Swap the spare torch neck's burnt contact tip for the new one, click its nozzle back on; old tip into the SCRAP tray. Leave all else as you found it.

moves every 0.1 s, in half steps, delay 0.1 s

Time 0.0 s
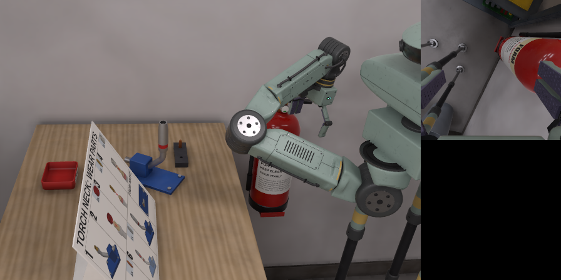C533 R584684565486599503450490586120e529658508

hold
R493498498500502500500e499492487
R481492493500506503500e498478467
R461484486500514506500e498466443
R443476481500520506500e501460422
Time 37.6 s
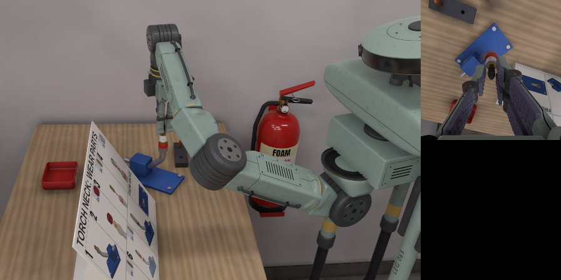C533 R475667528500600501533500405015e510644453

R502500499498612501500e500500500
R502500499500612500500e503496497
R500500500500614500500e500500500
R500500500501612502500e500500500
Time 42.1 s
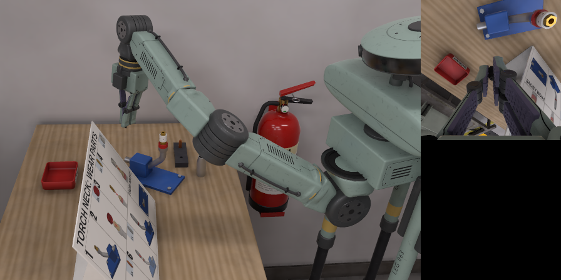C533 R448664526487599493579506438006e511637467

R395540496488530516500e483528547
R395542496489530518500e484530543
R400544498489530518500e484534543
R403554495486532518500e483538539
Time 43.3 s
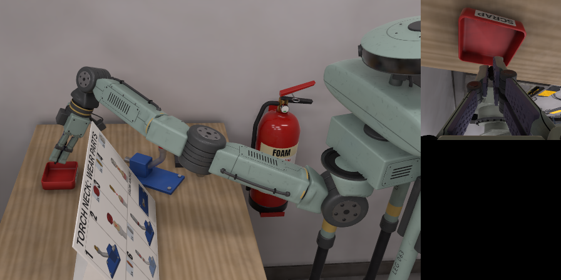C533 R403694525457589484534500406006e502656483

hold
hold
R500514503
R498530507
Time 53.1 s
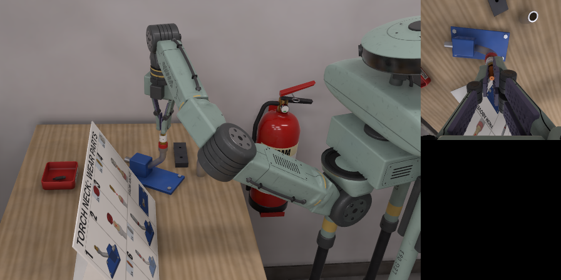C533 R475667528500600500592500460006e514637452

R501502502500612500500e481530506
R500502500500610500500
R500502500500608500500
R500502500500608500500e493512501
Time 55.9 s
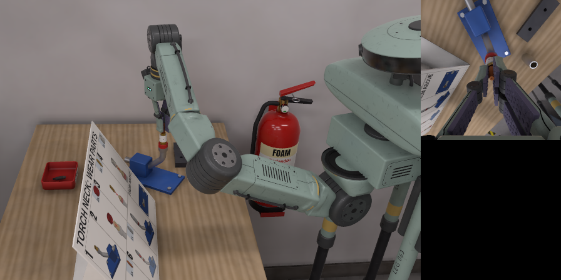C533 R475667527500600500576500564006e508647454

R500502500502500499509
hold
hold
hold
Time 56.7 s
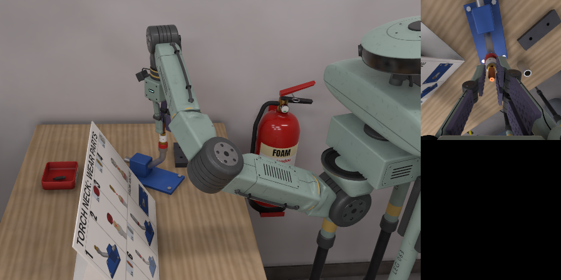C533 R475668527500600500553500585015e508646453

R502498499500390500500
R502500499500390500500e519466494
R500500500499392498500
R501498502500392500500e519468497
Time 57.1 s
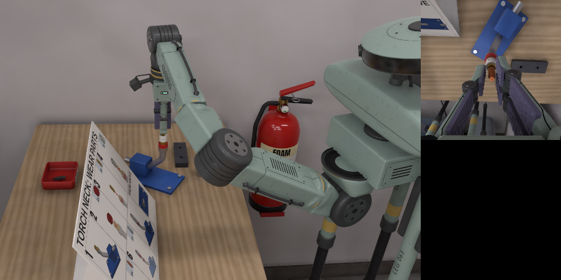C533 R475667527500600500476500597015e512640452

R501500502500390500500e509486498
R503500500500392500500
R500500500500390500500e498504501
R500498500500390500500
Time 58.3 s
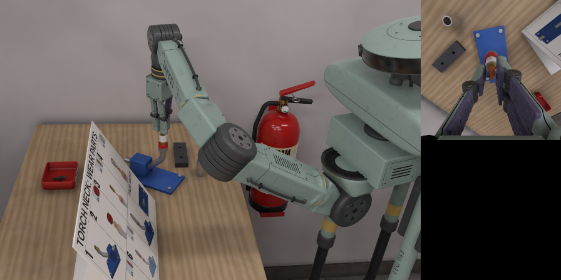C533 R476667528500600500452500412015e514637452

R500500500502390499500e500500500
R500500500500390500500e500500500
R499500498500388500500e500500500
R497500500500392500500
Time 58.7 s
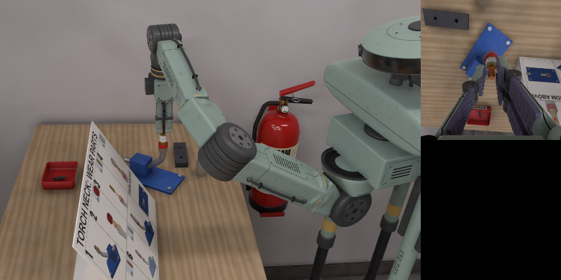C533 R476667528500600500520500402015e514636452

R497500500500390500500e500498500
R500500500500390500500
R500502500500390500500e499504498
R500500497500390500500
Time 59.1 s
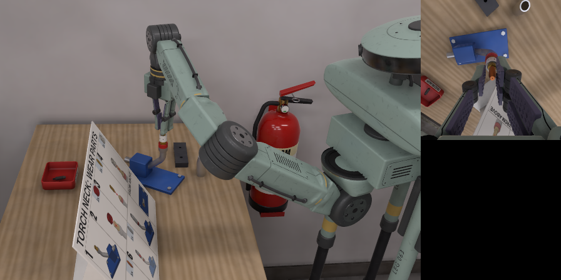C533 R475667528500600500590500455015e515635452

R499500498502416499500
R500498500500454500500
hold
R500500500
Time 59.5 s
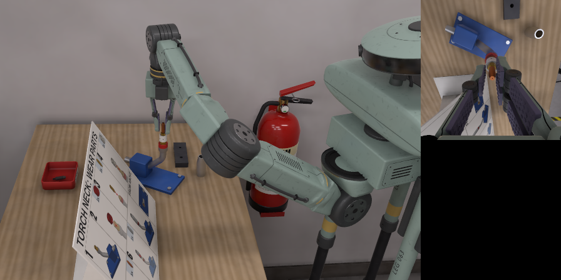C533 R475667528500600500600500503015e516634452

R499500498500502500493
hold
R500500500
hold
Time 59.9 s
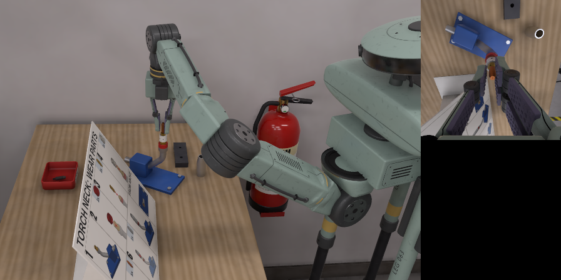C533 R475667528500600500600500502009e516634452

hold
R500500500500500500497
hold
hold
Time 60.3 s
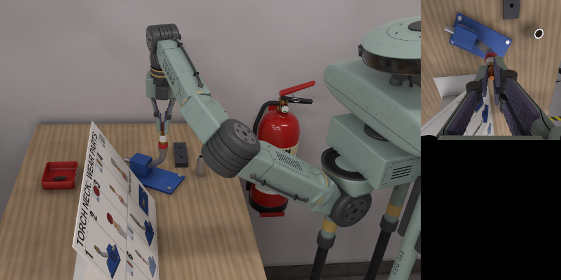C533 R475667528500600500600500502007e516634452

R500500500500524500500
R498500501500568500500
R498500501500600500500e481530503
R500500500500610500500
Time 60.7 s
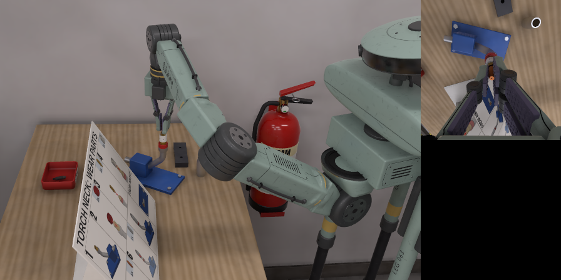C533 R475667528500600500596500471006e514636452

R500500500500610500500
R500500500500614500500e483530505
R500500500500614500500
R500500500500612500500e491514502
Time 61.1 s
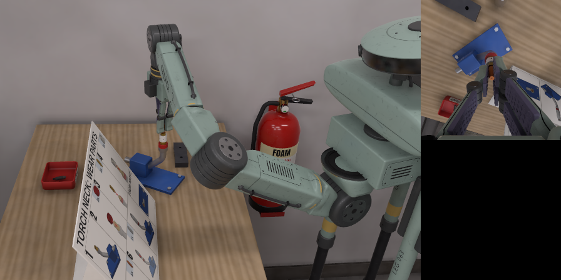C533 R475667528500600500545500411006e510643453

R500500500500610500500e500500500
R500500500500612500500e500502500
R500500500500614500500e502498499
R500500500500612500500e500500500
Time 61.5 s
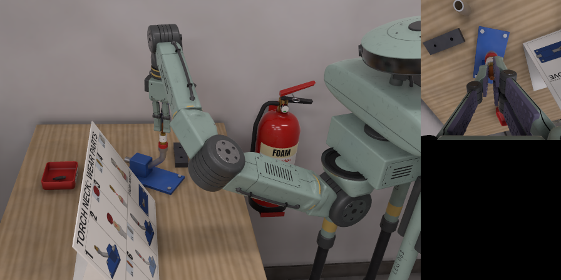C533 R476667528500600500466500406006e509645454

R499500498500610500500e503496497
R499500498500610500500e502500499
R499500498501612502500e500502497
R499500498501614502500e500500497
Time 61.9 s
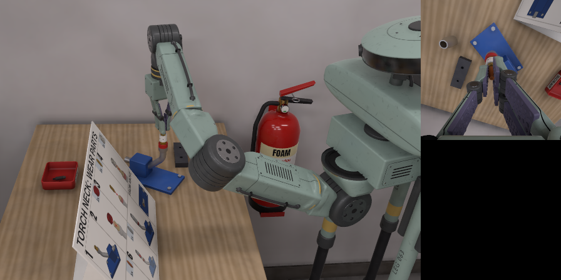C533 R476667528500600500413500450006e509645453

R499500498500612500500e499504498
R499500498500610500500e502496499
R499500498501612502500e500500500
R499500498501610502500e503496497
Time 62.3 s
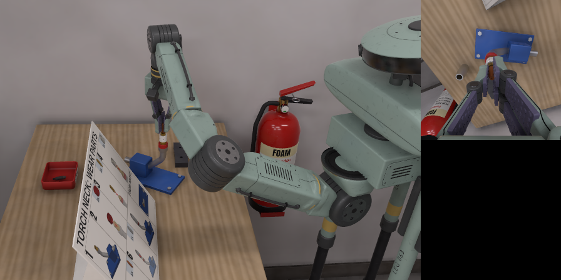C533 R476667528501600500408501539006e509645453

R497500500500614500500e500502500
R497500500500614500500e500500500
R497500500501610502500e502498499
R497500500501612502500e499504498
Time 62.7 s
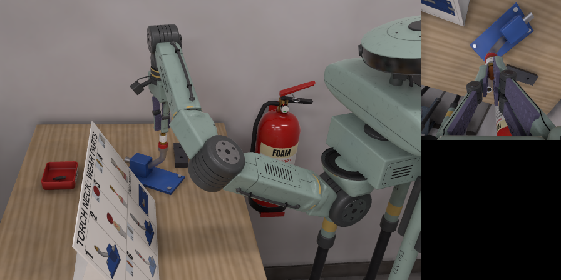C533 R476667527501600500456501590006e509645453

R497500500501612502500e502498499
R498500501500612500500e498502501
R498500501500610500500e493514504
R498500501500612500500e493516504
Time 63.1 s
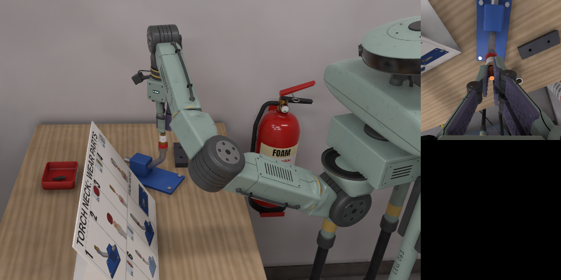C533 R475667527500600499545500590006e509645453

R498500501503588500500e497508500
R498500501502544499500
R500500500500512500500
hold
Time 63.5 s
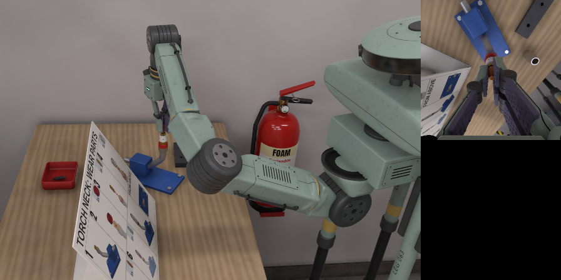C533 R475667527501600500582500557006e508647454

hold
R500500500500500500509
hold
hold
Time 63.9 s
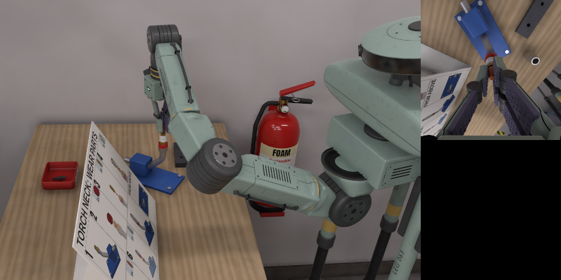C533 R475667528500600500582500557008e508647454

hold
hold
hold
R500500500500476500500
R500500500500432500500e509484495
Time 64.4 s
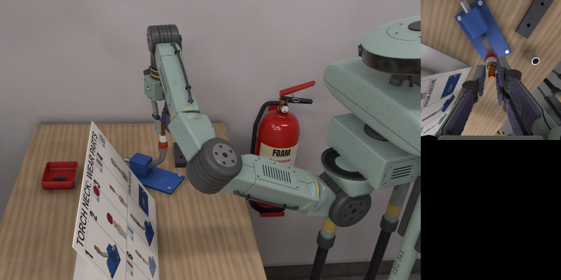C533 R475667527500600500582500557015e508647454

R500500500500400500500
R502500499500390500500e518470490
R502500499500388500500
R502498499500386500500e520468493
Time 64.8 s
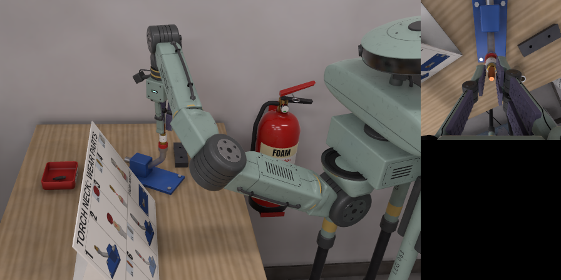C533 R475668527500600500534500594015e510643453

R500500500502388499500e522466494
R500500500500388500500e514476495
R501500502500388500500e506490498
R501500502500388500500e502498499
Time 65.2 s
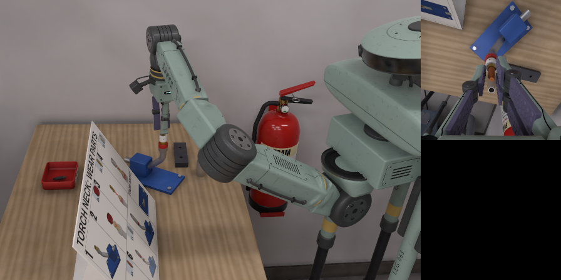C533 R475668527500600500464500593015e514637452

R500500500500388500500e500502500
R500498500500388500500e500500500
R501500502500390500500e500500500
R501500502500386500500e501498502
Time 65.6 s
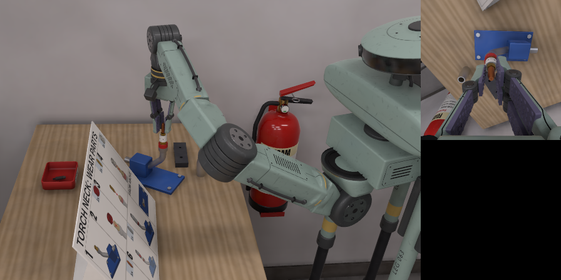C533 R476667527500600500408500538015e514636452

R498500501500390500500e500500503
R498500501500388500500e500500500
R498500501500388500500e498500501
R500500500500390500500e500498500
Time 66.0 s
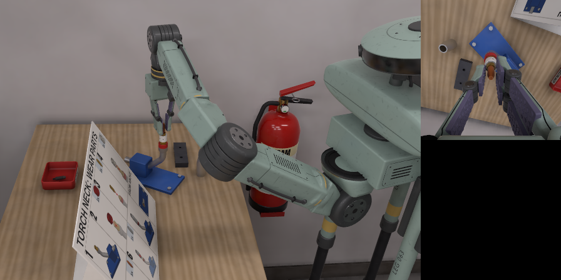C533 R476667528500600500414500449015e514636452

R500500500502390499500e500500500
R498500501502386499500e496506501
R498500501500388500500
R498500501499390498500e497502503
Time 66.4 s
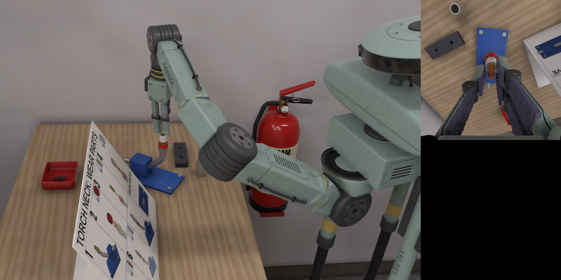C533 R476667528500600500478500402015e514637452

R500500500500390500500
R499502498500388500500e497506500
R499500498500386500500
R499500498500390500500e498504501
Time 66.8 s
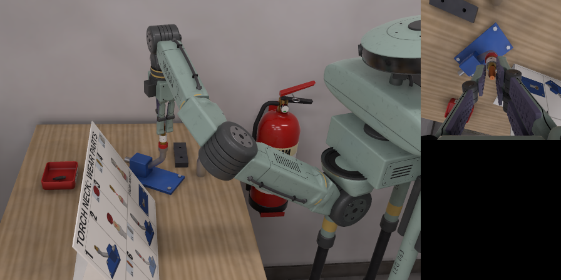C533 R475667528500600500556500417015e514636452

R499498498500388500500
R500500500500388500500
R500500500500412500500
R502500499500456500500
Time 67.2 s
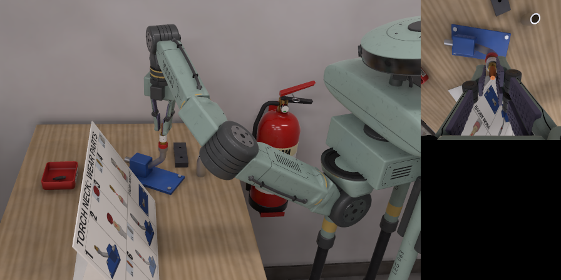C533 R475667528500600500596500473015e515635452

R499500498500488500500
hold
R501500502500500500493
hold
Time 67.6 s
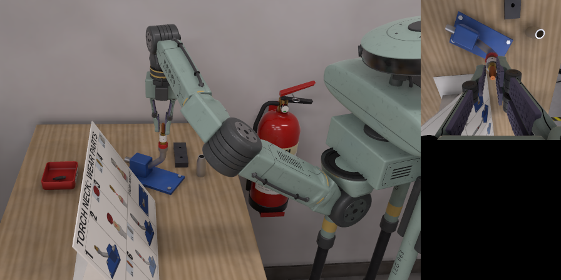C533 R475667528500600500600500503015e516633452

R500500500
hold
R500500500500524500497
R498500501500568500500
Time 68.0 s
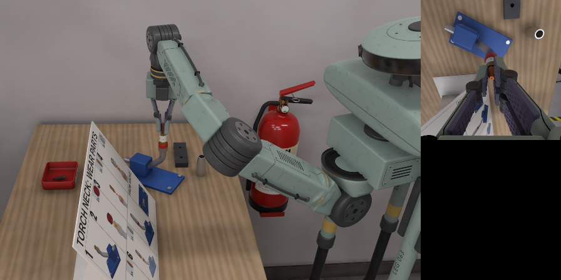C533 R475667528500600500600500503007e516633452

R498500501500600500500
R500500500502610499500e480532502
R500500500500612500500
R500500500500614500500
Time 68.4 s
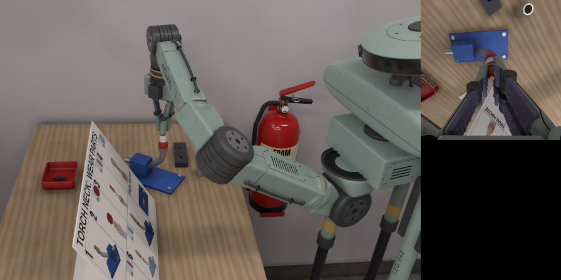C533 R475668528500600500583500445006e512639452

R500500500500612500500e483528507
R500500500500612500500
R500500500500612500500e498502501
R500500500500612500500e502500499
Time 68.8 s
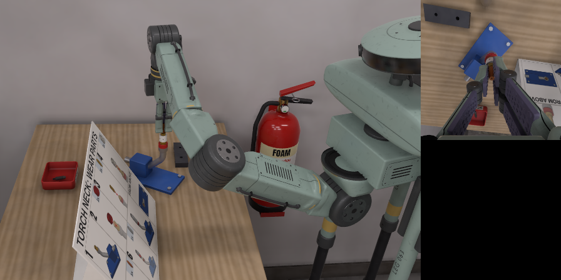C533 R476668528500600500516500401006e509645454

R500500500501610502500e503494497
R500500500500612500500e502498499
R500500500500614500500e502498499
R499500498500612500500e502498499
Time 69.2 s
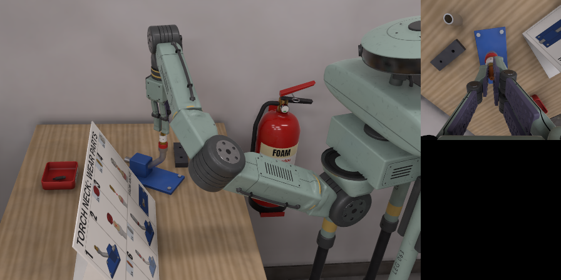C533 R476668528500600500440500420006e509645453

R499500498501612502500e499504498
R499500498501612502500e503498495
R499500498500612500500e500502500
R499500498500614500500e502496499
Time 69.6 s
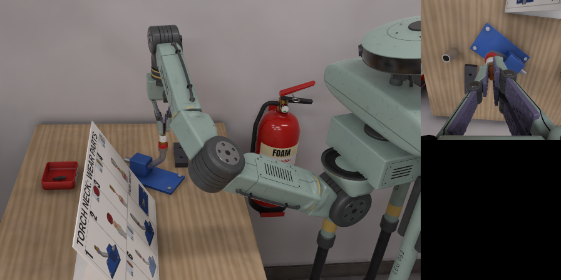C533 R476668528500600500401500488006e509645453

R499500498501614502500e500498500
R499500498501612502500e500500497
R497500500501614502500e500500500
R497500500500612500500e498504501
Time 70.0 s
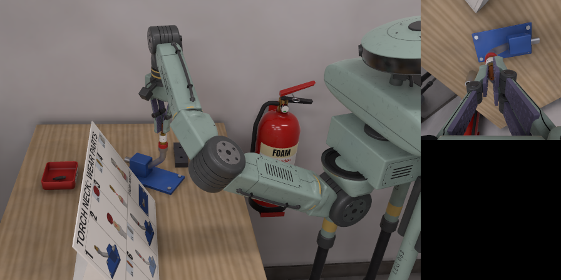C533 R476668527500600500424500565006e509645453

R497500500501610502500e502496499
R497500500501612502500e499504498
R497500500501610502500e502498499
R497500500500610500500e501498502
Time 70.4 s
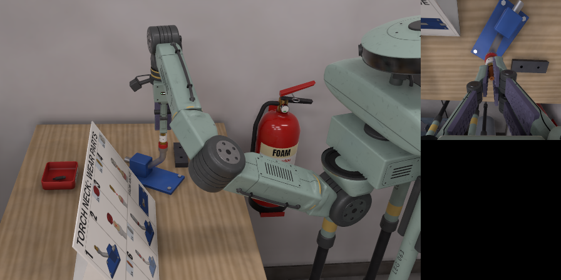C533 R476668527500600500496500600006e509645453

R498500501501610502500
R498500501501612502500e490520504
R498500501500588500500e495508504
R498500501500546500500
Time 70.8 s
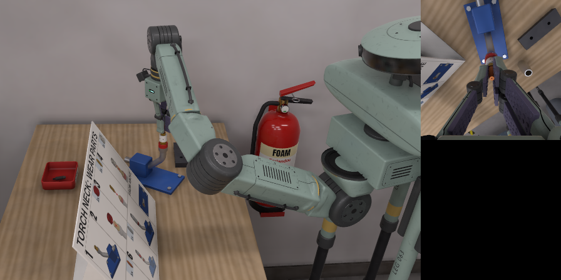C533 R475668527500600500569500572006e508647454

hold
hold
R500500500500498500509
hold
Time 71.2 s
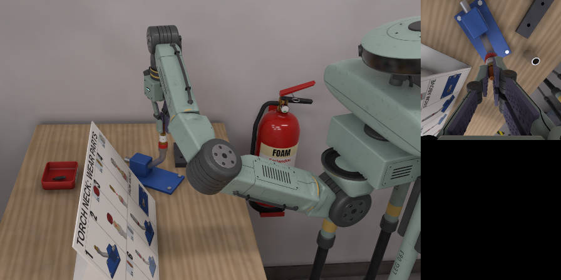C533 R475668527500600500582500557006e508648454

hold
hold
R500500500500494500500
R500500500500458500500
